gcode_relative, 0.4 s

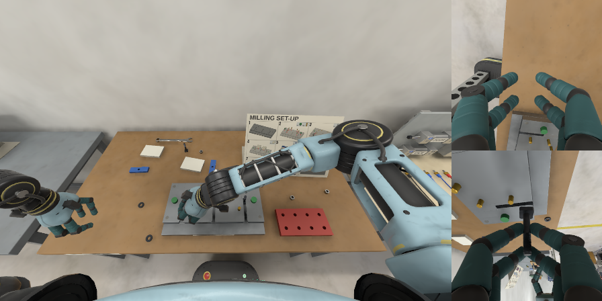R 305 133 157, 6 55 -83, -99 13 1, 5, tips 19 -10 130, 19 11 130, -19 6 129, -19 -6 129. L 271 449 160, 0 0 -100, 98 18 0, 22, tips 19 19 131, 19 -19 131, -19 -19 131, -19 19 131. Base. Head 0 50. Camera 130 2 667, 64 0 -76, 0 -100 0

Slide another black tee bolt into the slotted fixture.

T1 G91 G1 X-15.8 Y35.6 Z-50.2 A0.8 B-0.2 C4.6 S0.0
T1 M100 (thumb) 0.0 -1.4 0.9
T1 M100 (index) 0.0 -1.0 -1.0
T2 G91 G1 X-0.1 Y0.3 Z-0.1 A0.0 B0.0 C0.0 S22.2
